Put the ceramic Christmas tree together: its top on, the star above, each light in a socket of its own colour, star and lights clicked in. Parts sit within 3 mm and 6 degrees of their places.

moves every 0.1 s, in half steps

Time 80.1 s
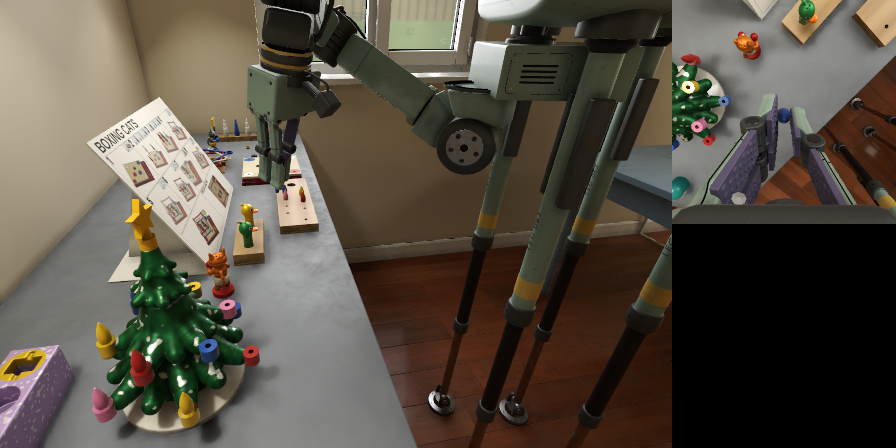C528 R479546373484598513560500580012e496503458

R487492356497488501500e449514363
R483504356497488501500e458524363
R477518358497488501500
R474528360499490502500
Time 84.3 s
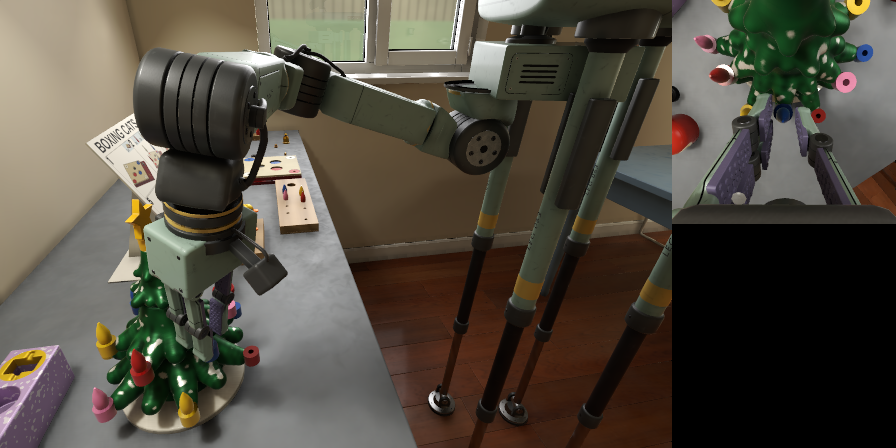C528 R466571322482598509550501587022e484519406

R526434498
R534424512
R538422548
R535428585500502500500
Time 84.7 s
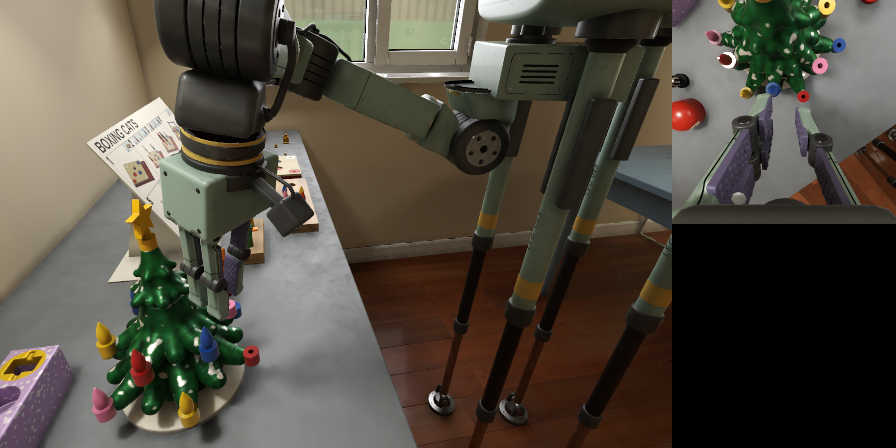C528 R472556325482598509550501587022e487511409

R532444617
R526462632503504499500
R519480636
R516490643
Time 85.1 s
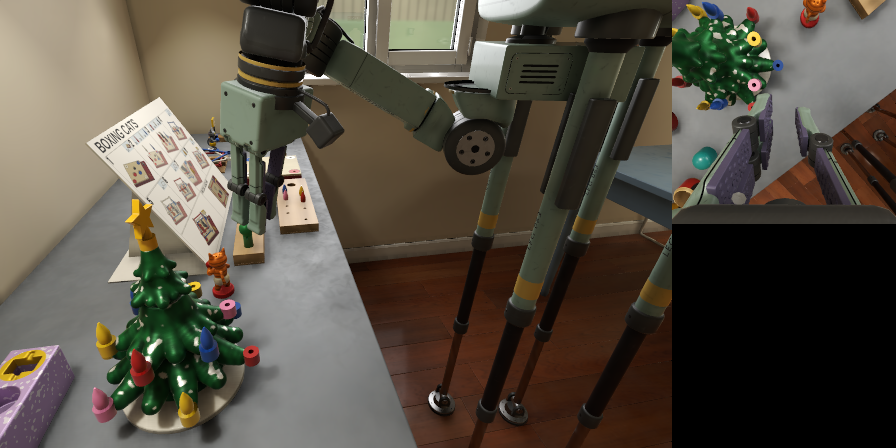C528 R478547351481598510551501586022e488505434

R511500643502502496500e518516635
R509506646502504496500e526526635
R507512643e536532631
R505516642503504499500e546538630
